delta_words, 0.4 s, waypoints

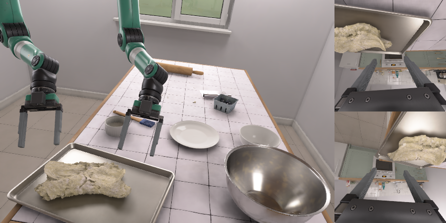R -316 417 541, 17 65 -74, 99 -8 15, 80. L -48 417 544, -15 65 -75, 99 8 -13, 80. Base. Camera 1436, 4 47 88, 100 -9 0

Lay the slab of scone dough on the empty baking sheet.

R right 2 up 3 tipnear 1 L up 4 away 1 tipnear 1 close 1 B500500500
